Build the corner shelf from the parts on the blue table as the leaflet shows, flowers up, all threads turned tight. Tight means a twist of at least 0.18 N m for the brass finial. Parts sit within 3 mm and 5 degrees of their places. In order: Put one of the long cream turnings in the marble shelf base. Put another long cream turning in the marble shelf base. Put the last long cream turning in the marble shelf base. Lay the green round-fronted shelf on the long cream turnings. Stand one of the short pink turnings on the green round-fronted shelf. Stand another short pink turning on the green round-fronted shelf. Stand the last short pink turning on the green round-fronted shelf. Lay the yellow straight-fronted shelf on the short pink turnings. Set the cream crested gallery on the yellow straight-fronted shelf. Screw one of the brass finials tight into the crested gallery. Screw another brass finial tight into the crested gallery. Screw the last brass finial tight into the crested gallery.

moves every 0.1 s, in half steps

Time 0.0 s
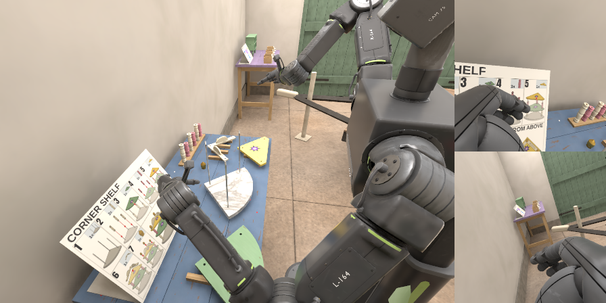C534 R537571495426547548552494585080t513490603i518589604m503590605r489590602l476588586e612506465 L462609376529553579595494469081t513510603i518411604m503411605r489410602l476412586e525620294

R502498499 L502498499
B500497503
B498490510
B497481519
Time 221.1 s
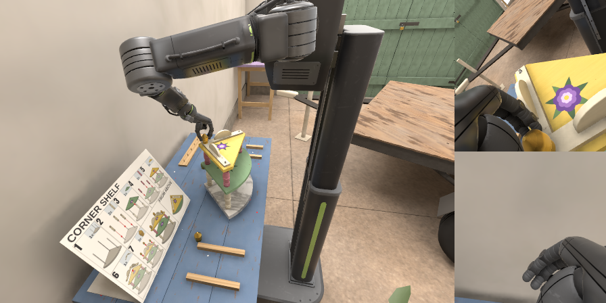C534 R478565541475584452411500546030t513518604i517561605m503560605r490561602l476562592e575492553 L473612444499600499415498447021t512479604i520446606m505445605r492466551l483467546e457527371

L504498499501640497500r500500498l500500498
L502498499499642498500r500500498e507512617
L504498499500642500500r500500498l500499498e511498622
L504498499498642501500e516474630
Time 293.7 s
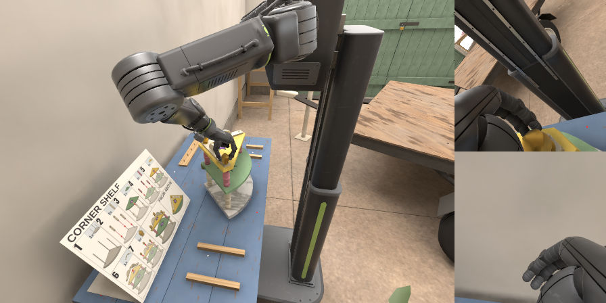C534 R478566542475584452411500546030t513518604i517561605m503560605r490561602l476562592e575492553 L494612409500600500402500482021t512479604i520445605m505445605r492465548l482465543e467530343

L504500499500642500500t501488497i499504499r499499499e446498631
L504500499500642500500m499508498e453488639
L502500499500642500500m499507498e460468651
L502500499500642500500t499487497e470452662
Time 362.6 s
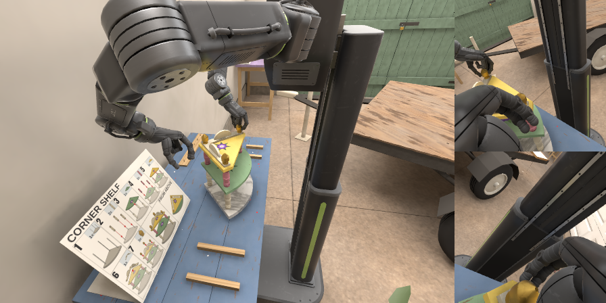C534 R508612466500600501588500452021t513522604i520556605m506556605r492534548l482535544e500528534 L466590374535591475441501419040t513487604i520435606m506434605r492466556l482467550e479511324

R503498501498634501500t501512497i500495499r500501499
R503498501498600501500
R503498501498558501500t501509498i499497499m499495498
R502498499498504501500t501503499i500499499m500498499
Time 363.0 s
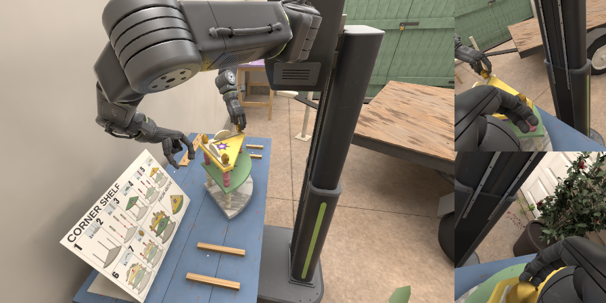C534 R508612466501600500541500409021t512522604i520556605m506557606r492535547l482535543e515530546 L467590374535591475441500419040t513487604i520435606m506434605r492466556l482467550e479511324

R500500500500460500500t501499500i500501500m500499500r500499500
R500500500501422502500t501498500i500501500m500501500
R502500499500394500500t500498500i500501500m500501500e419498436
R503498501500380500500t499497500i500502500m500502500
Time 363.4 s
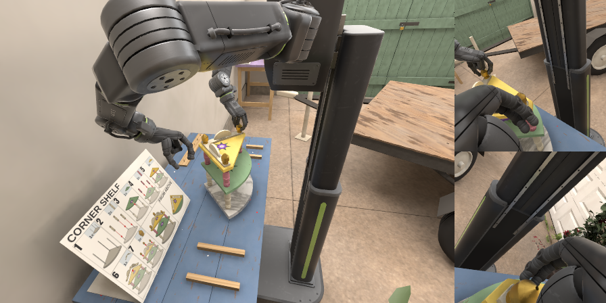C534 R508613466500600500577500436025t513520604i520558605m506559606r492534547l482535543e508530540 L466590374535591475441500419040t513487604i520435606m506434605r492466556l482467550e479511324

R503498501500374500500t500496500i500503500m500503500
R502498499500372500500t500497500i500502500e415496403
R502498499500370500500r500500503l500499501
R502498499502370499500r500499503l500498504e418472381
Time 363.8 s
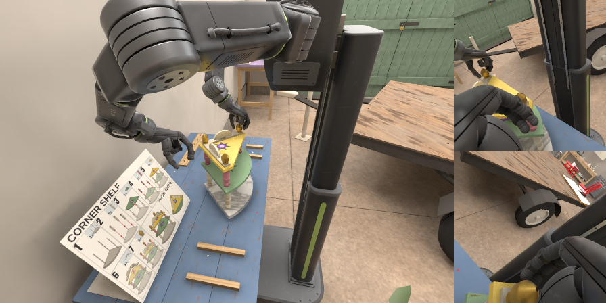C534 R508612466500600499600500505031t513517604i520560605m506561606r492534549l482535544e493530526 L466590374535591475441500419040t513487604i520435606m506434605r492466556l482467550e479511324

R502498499502370499500r500500506l500499503e420454365
R502498499503370501500i500501500r500500504l500499504e431450359
R501498502503370501500l501499503
R503500501502372499500r500500502e462464375
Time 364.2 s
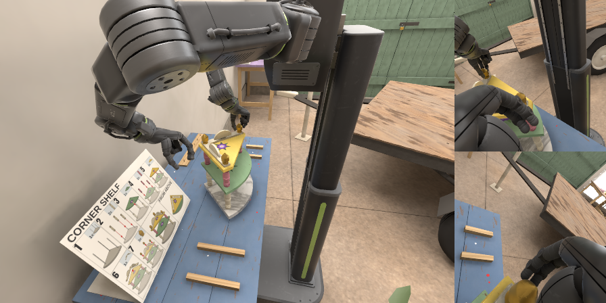C534 R508612465500600499569500573031t513517604i520561605m506561606r492533553l482533548e482523504 L466590374535591475441501419040t513487604i520435606m506434605r492466556l482467550e479511324

R501500504502376499500t500503500i500498500m500496499r500500502l500499502e477484402
R503500503502406499500t500505500i500496500m500494499
R503498501501440502500t500505500i500496500l500500501
R503500501501470502500t500504500i500496500m500495500
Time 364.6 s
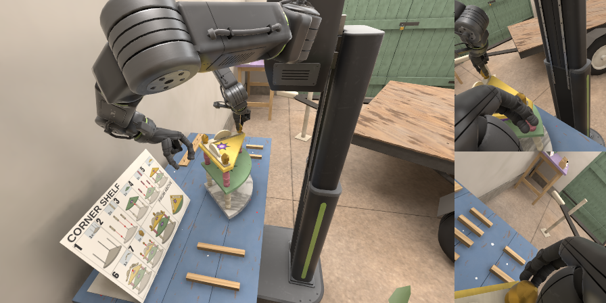C534 R508612465500600500524500597024t513521605i520557605m506557605r492533555l482532550e479521491 L466590374535591475441501419040t513487604i520435606m506434605r492466556l482467550e479511324

Rt500499500i500496500m500501500
Ri500496500m500501500
Rt500502500i499500500m500498500
Rt500507499i499498499m500495499r500500499l500500499
Rt500508498r500500498l500500498
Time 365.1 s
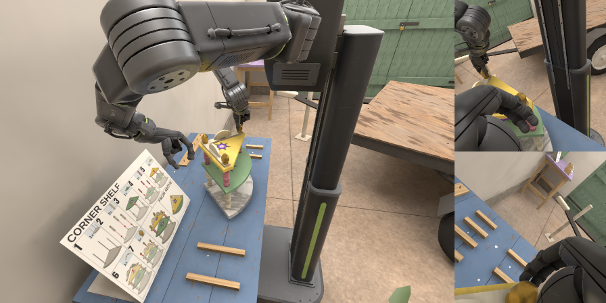C534 R508612465500600501520500598022t513521605i520556605m506557606r492533555l482533549e479521489 L466590374535591475441501419040t513487604i520435606m506434605r492466556l482467550e479511324

R503500501500524500500t500509498i500496499m500495498r500500497l501500498e501498515
R503500503500568500500l501500498e503488537
R503498503498608501500r500500498l501501498
R503498501498632501500r500500498l500500498
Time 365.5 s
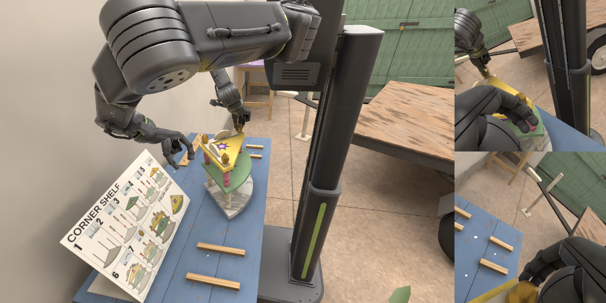C534 R508612465500600500558500581021t512522604i520555605m506556605r492533552l483533547e479520494 L466590374535591476441501419040t513487604i520435606m506434605r492466556l482467550e479511324

R503500501498640501500t501509498i499496499m499494498r500500498l500500498
R503500501500640500500t502511498r500500498l500500498
R503498501500640500500t502512497i499495499m499493498r500500498e561528631
R503498501500640500500r500501498l500501498e582538640
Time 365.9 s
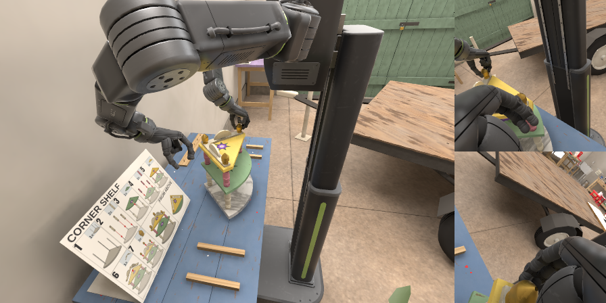C534 R508612465500600501599500512021t513522605i520556605m505556605r492533550l482533545e486524515 L466590374535591475441501419040t513487604i520435606m506434605r492466556l482467550e479511324

R503500501500640500500
R503500503498640501500t501509498m500495498r500501499
R503500501498640501500t501511497r500501499l500501499e609520611
R503500501498640501500m500494498
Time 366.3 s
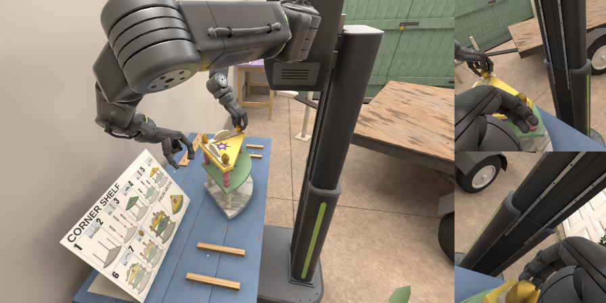C534 R508613466500600501576501435020t512522604i521555605m505556605r492535548l482534543e502529536 L466590374535591475441501419040t513487604i520435606m506434605r492466556l482467550e479511324

R503498501498618501500
R503498501498580501500t503511497r499501499
R502498499498530501500t502505499i499497499m500496499
R500498500500482500500t501500500i499500500m500499500r500499500
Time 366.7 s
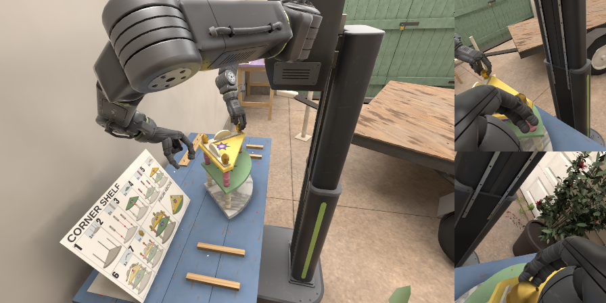C534 R508612466500600500542500409021t510522604i521555605m505557606r491535547l482535543e514530546 L467590374535591475441500419040t513487604i520435606m506434605r492466556l482467550e479511325

R500500500500440500500t501499500i500501500m500501500r501499501
R500500500500408500500t501498500i500502500
R502500499500386500500t501498500i500502500m500502499
R502498499500376500500t500497500i500502500m500502499e412500417
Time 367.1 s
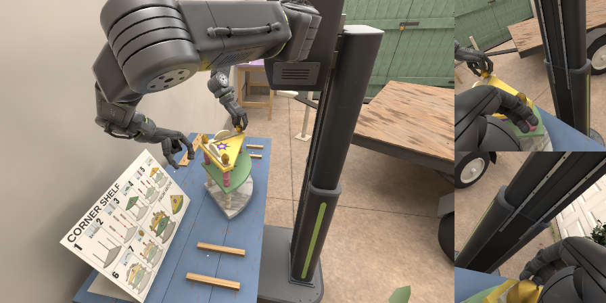C534 R508613466500600500582500443025t512520604i521558605m505559605r492534548l482535543e506531539 L466590374535591475441500419040t513487604i520435606m506434605r492466556l482467550e479511325

R502498499500372500500t500497500i500503500m500503500
R502498499500370500500m500502500r500500502l500499502e416494401
R504498499500370500500t501498500r500498502l500499503e419482391
R502498499502370499500t501499500r499499504l501498503e419464372
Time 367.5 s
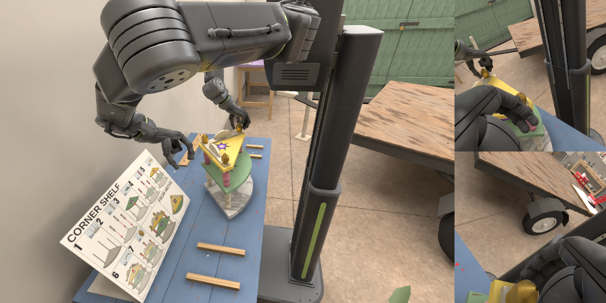C534 R508613465500600499599500515031t512518604i521561605m505561605r493533550l482534545e492530523 L466590374535591475441500419040t513487604i520435606m506434605r492466556l482467550e479511324

R503498501502370499500i499500500l500499504e425448359
R501498502502370499500
R501498504503372501500r500500502l500500503e458466375
R501498504503372501500
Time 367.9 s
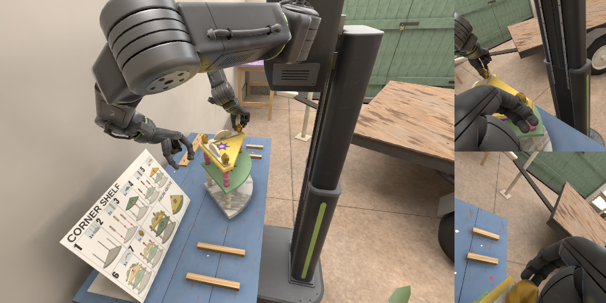C534 R508612465500600500561500579031t512517604i520561605m505561605r492533553l482533549e481523502 L466590374535591475441501419040t513487604i520435606m506434605r492466556l482467550e479511324

R503498503503390501500t500505500i500495500m500495500r500500503e483492414
R503500501502422499500l500500501
R503500501500456500500i500495500m500495500
Ri500495500
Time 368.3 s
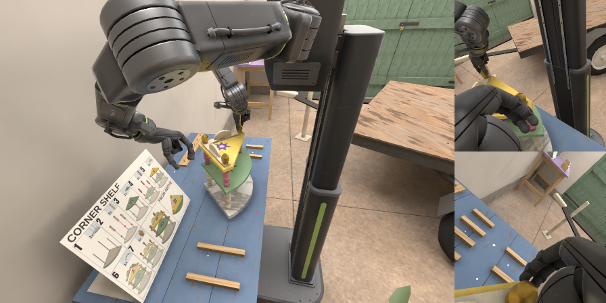C534 R508612465500600500522500598023t513521605i520556606m505557605r492533556l482533550e479522491 L466590374535591475441501419040t513487604i520435606m506434605r492466556l482467550e479511325

Ri500498500
Rt500507499i500497499m500497499r500501499l500500499
Rt501512497i499496498m500495498r500500497l501500498
Rt501513497i499495498
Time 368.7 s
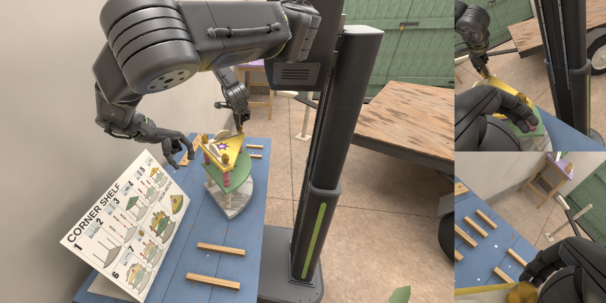C534 R508612465500600500521500598021t513522604i520556605m505556605r492534554l482533549e479521490 L466590374535591475441501419040t513487604i520435606m505434605r492466556l482467550e479511325

R503500501500506500500t501513497i499493499m500494498l501501498
R503500503500538500500r500500498l501500498e500488513
R503500503500576500500t500512497m500493498r500500498e504486533
R503500501500604500500i499494498r500500498l500500498
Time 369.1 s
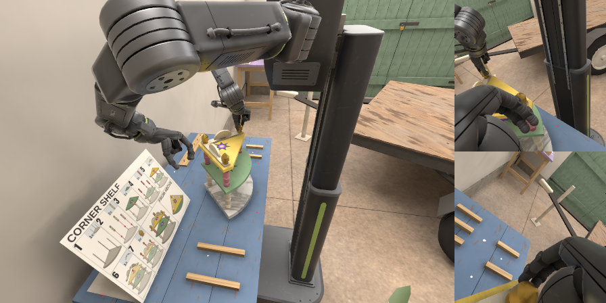C534 R508612466500600500546499589020t510522604i520554606m505556605r492533552l483533546e479520492 L466590374535591475441501419040t513487604i520435606m506434605r492466556l482467550e479511324

R503500501500616500500e521514599
R504500500500620500500t506512497r500500498l500500498
R504500500500616500500
R503500501500588500500
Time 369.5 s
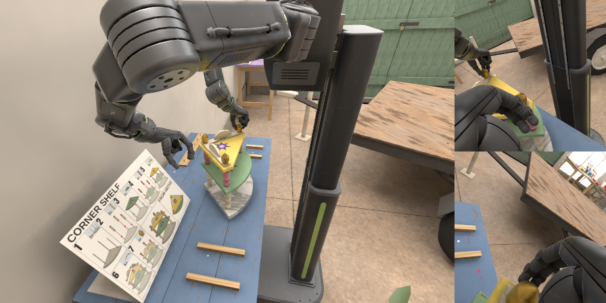C534 R508613466500600501588499547020t508523604i520554605m505556606r492533550l482533545e483523508 L466590374535591475441500419040t513487604i520435606m506434605r492466556l482467550e479511324

R503500501500554500500t509512497r500501498l500501499
hold
R501500502501510502500
Rt511512497r500501499l500501499
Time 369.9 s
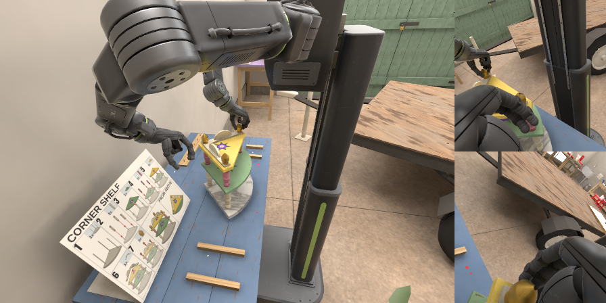C534 R508613465501600501597499525020t508523604i520555605m505555605r492534548l482534544e486524514 L467590374535591476441501419040t513487604i520435606m506434605r492466556l482467550e479511324

hold
R501500504498500501500
Ri498492498r499501499
hold
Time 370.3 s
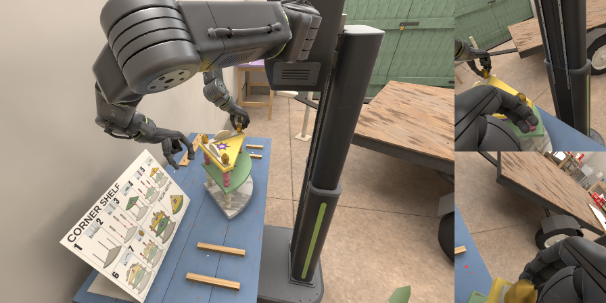C534 R508613465500600500597500524020t509523604i520555605m505555605r491535547l482535543e486524515 L466590374535591475441501419040t513487604i520435606m506434605r492466556l482467550e479511325

R503500501500500500500
hold
hold
R501500504
R503500501
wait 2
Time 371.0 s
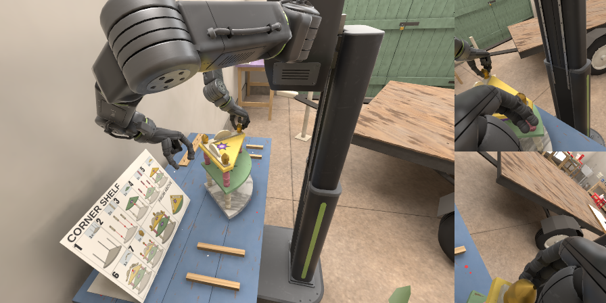C534 R508613465500600500597500524019t510523604i520556606m505554605r491535547l482535543e486524514 L466590374535591475441501419040t513487604i520435606m506434605r492466556l482467550e479511325

hold
Rt507508498i499494498m500497498
Rt502502500i500498500m500499500
Rt500499500i500501500m500501500
Rt500499500i500502500m500501500
Rt501498500i499502500m500502500
Rt501498500i500502500m500503500
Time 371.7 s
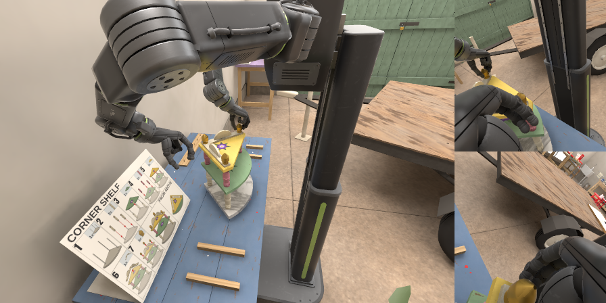C534 R508613465500600500597500524023t509521604i520558606m505556605r491535547l482535543e486524514 L466590374535591475441501419040t513487604i520435606m506434605r492466556l482467550e479511324

Rt501494500i500505500m500507500r500500501l500500501
Rt502496500r500499503l500499503
Rt502497500m500504500r500499506
Rt502499500l501498504
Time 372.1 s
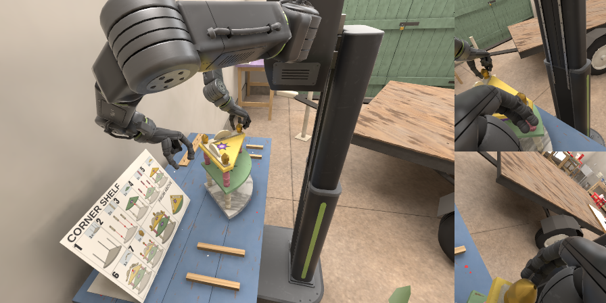C534 R508613465500600500597500524033t511516604i520563606m505563605r491534550l482534545e486524514 L466590374535591475441501419040t513487604i520435606m506434605r492466556l482467550e479511324

R503498503503500501500l500500503
R501498504511504502500r500500502
R501500502523510504500r500500502l500500501
R502500499532516505500l500500501
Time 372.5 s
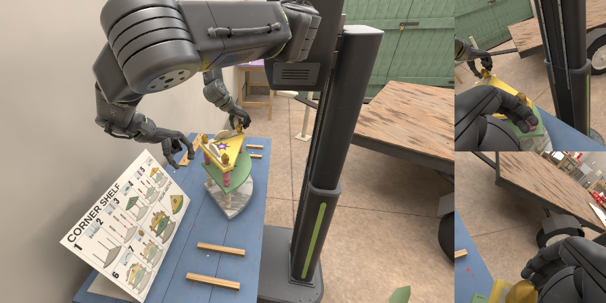C534 R508613465499600506598499522034t512516604i520563606m505563605r491534554l481534548e485524512 L466590374535591475441500419040t513487604i520435606m505434605r492466556l482467550e479511324

R503500497536518506500
R502500495538518505500r500500501l501500501
R502500495539518507500
R503502497538518505500e484502446
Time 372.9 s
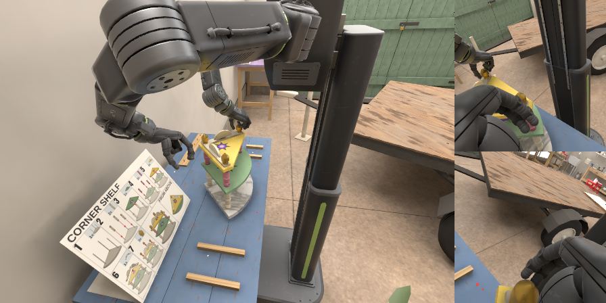C534 R508613465498596528599499511034t512516604i520563606m505563605r491534555l482533549e482525504 L466590374535591475441501419040t513487604i520435606m506434605r492466556l482467550e479511324

R503502497532516505500l500499501
R502500499521510505500
hold
hold
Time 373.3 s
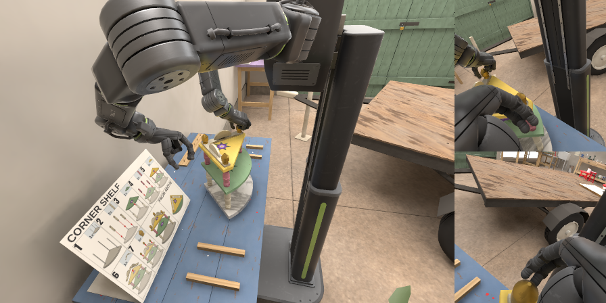C534 R508613465498591542600500504034t512516604i520563606m505563605r491534555l482533550e480525498 L466590374535591475441501419040t513487604i520435606m506434605r492466556l482467550e479511324

Rt501503500i499495500m500497500
R503500501500500500500t501504500i499493500m500495500
Rm500495500
Rt500504500i500493499m500495500
